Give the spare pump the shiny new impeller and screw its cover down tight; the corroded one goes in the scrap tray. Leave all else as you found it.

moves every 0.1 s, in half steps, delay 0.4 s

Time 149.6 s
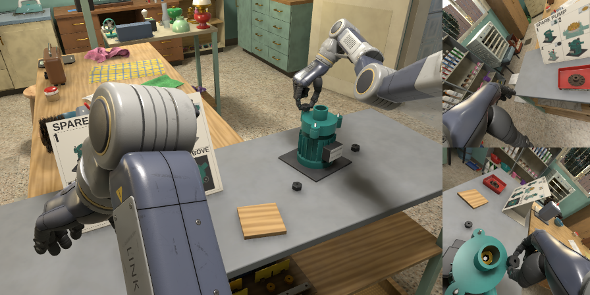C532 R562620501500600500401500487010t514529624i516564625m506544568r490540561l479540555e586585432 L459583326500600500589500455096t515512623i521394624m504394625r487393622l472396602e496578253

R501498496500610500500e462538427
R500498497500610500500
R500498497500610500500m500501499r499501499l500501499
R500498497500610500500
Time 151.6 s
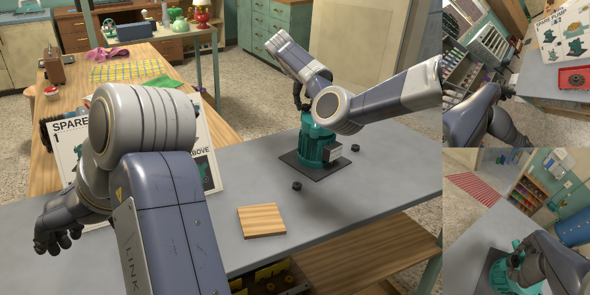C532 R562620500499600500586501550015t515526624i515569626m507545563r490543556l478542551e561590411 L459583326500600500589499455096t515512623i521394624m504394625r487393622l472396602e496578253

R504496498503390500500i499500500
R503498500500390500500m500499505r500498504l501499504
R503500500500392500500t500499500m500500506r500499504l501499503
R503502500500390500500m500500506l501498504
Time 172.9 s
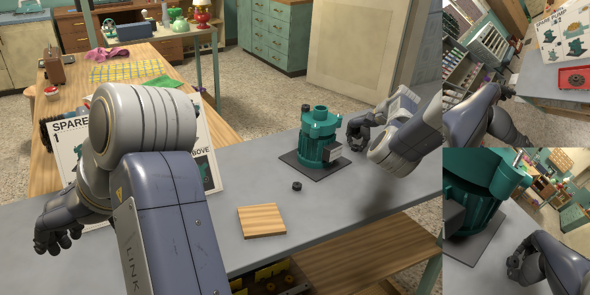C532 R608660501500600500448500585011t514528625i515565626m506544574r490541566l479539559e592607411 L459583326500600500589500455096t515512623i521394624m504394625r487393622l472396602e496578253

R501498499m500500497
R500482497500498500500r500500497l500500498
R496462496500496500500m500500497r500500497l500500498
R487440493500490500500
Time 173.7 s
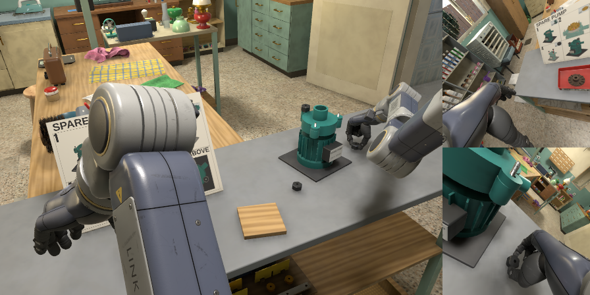C532 R607655500500600500446500584010t515529624i516564625m506544568r490540559l479540554e592607412 L459583326500600500589499455096t515512623i521394624m504394625r487393622l472396602e496578253

R467402479499474501500t502517495m500501498r500501499l500501499e484474529
R464404480500474500500
R461408480500472500500
R456430477499468501500
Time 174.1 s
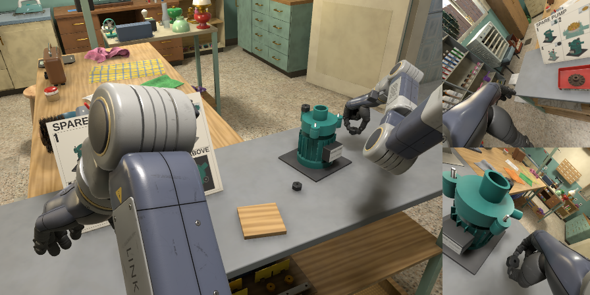C532 R601636497500600500434500575010t515529624i516564625m506544565r490541557l478541552e589605414 L459583326500600500589500455096t515512623i521394624m504394625r487393622l472396602e496578253

R457456475499468501500
R466486481499476501500
R479508488499484501500
R490512493
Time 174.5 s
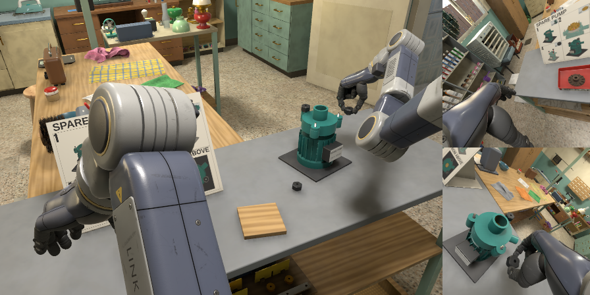C532 R592616493500600501420500560010t515529624i516564625m506545563r490542556l478542551e586599420 L459583326500600500589500455096t515512623i521394624m504394625r487393622l472396602e496578253

hold
hold
hold
hold
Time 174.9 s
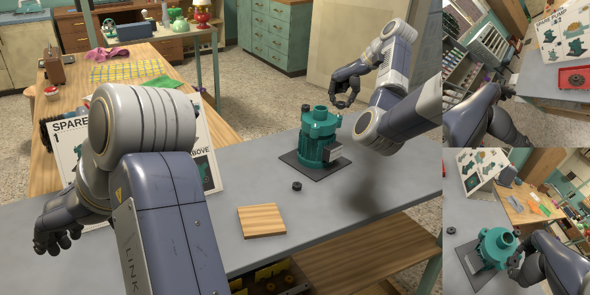C532 R586615490500600500412500547010t515529624i516564625m506545563r490542556l478542551e586599420 L459583326500600500589500455096t515512623i521394624m504394625r487393622l472396602e496578253

R501500499
R501504499501500499500
R501508499
R501508499
R501508499
R501510499
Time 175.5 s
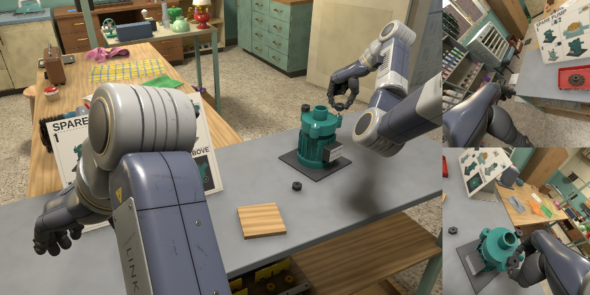C532 R585615490500600500412500547010t515529624i516564625m506545563r490542556l478542551e586599419 L459583326500600500589500455096t515512623i521394624m504394625r487393622l472396602e496578253

R501510499
R501510499
R501508499
R501506499
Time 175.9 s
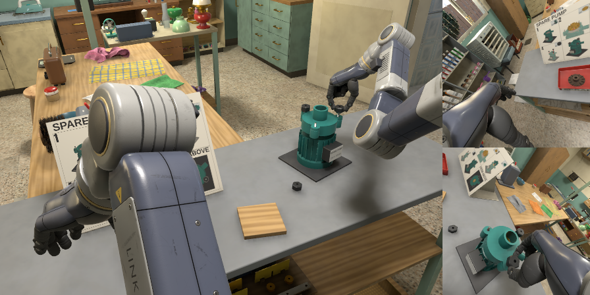C532 R585617490500600500412500547010t515529624i516564625m506545563r490542556l478542551e586600418 L459583326500600500589500455096t515512623i521394624m504394625r487393622l472396602e496578253

hold
hold
hold
R501502499500542500500
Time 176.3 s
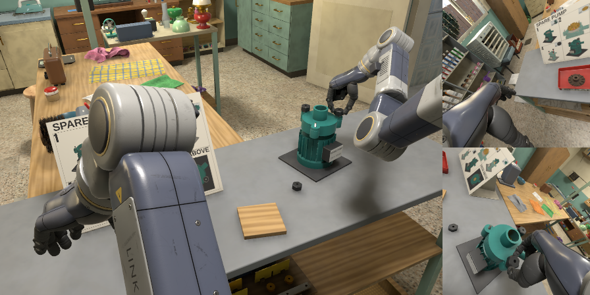C532 R585619490500600500411500547010t515529624i516564625m506545563r490542556l478542551e586601418 L459583326500600500589500455096t515512623i521394624m504394625r487393622l472396602e496578253

R500502497499584501500
R501502496500600500500t503517495r499501499e463530429
R500502497500602500500
R501502499500604500500
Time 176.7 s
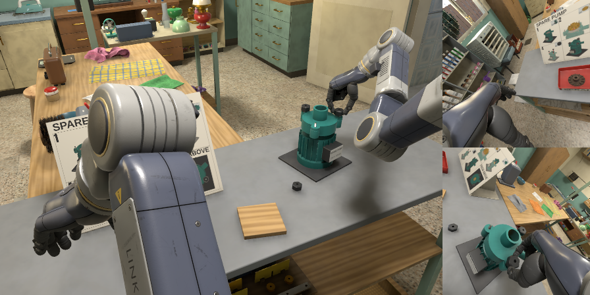C532 R585619490500600500418500557010t515529624i516564625m506545563r490542556l478542551e585602415 L459583326500600500589500455096t515512623i521394624m504394625r487393622l472396602e496578253

R501502499500604500500
R500502497500602500500
R500502497500602500500
R500502497500602500500
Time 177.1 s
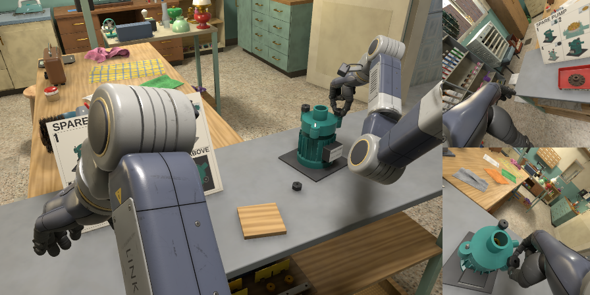C532 R585619490500600500479500598010t514529624i516564625m506545563r490543556l478542551e578607402 L459583326500600500589499455096t515512623i521394624m504394625r487393622l472396602e496578253

R501502499499602499500
R501502499499604499500
R501502499500604500500
R501502499500602500500
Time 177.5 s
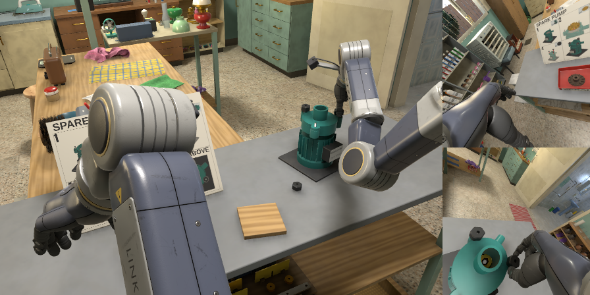C532 R586619490499600500552500585010t514529624i516565625m506545563r489543556l478542551e570605398 L459583326500600500589500455096t515512623i521394624m504394625r487393622l472396602e496578253

R501502499497596500500t503512497i501488496
R501502499497560500500t501504499i500496499
R501502499500512500500t500499500i500501500
R501500499500456500500t500498500i501502500
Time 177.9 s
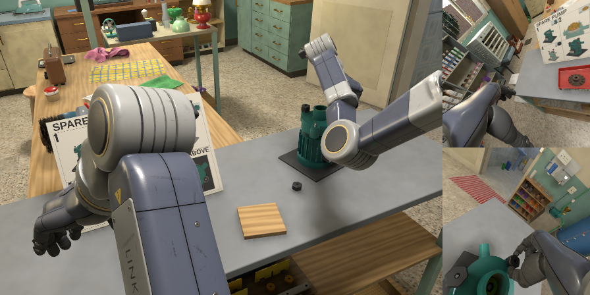C532 R586619490500600501597500526010t515529624i516564625m506545563r489543556l478542551e562593408 L459583326500600500589500455096t515512623i521394624m504394625r487393622l472396602e496578253

R500498497500412500500t500497500i501503500
R500498497500392500500t499497500i500503500
R500494497501390499500t499497500e530556443
R501494499501390499500i500501500m500500501r500500501
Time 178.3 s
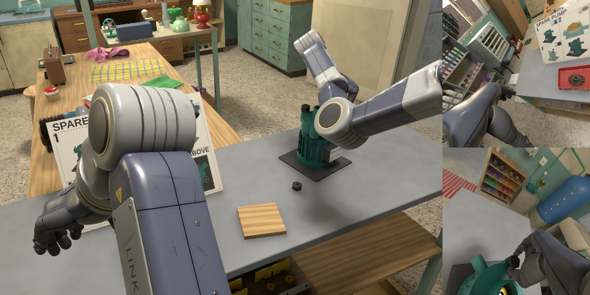C532 R586619490500600500599500514012t516528624i515566625m506545563r489543556l478542551e562591410 L459583326500600500589500455096t515512623i521394624m504394625r487393622l472396602e496578253

R504494498500390500500m500499505r500499502l500500503
R504496498500390500500r501497503
R503496500501390501500m500499505r500497503
R503498500501390501500i499500500m500500505r500497504l501498504
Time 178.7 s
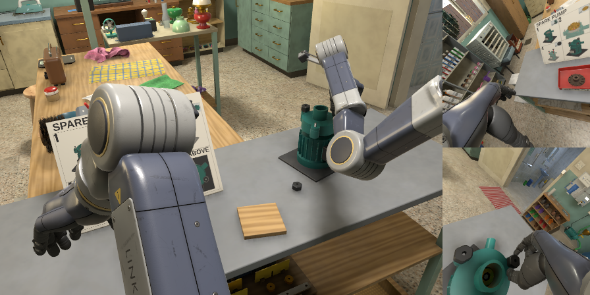C532 R585619489500600500566500575017t515525624i515569625m506545563r489543556l478542551e566601400 L459583326500600500589499455096t515512623i521394624m504394625r487393622l472396602e496578253

R503500500501390501500m500500505r500500505l500499503
R503502500500390500500m500499503l500499502
R503502500500390500500m500500502r500501503l500500502
R503504500499390501500m500500502r500500502e534460577
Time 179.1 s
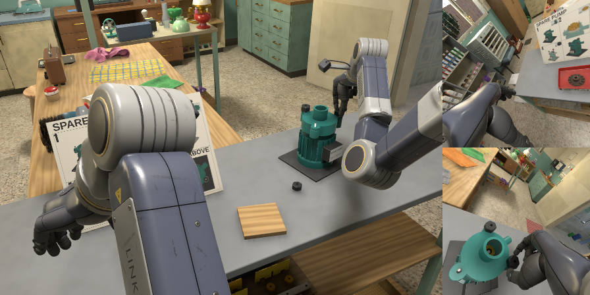C532 R585618489501600500479501598017t515524624i516570625m506544569r490539560l478541554e577607402 L459583326500600500589500455096t515512623i521394624m504394625r487393622l472396602e496578253

R504502498499396501500t500503500i500495500r500500502l501499503
R503500497499420501500t500509500r500500502
R503500497499446501500t500506501i500494500
R503500497500458500500t500499500i500494500
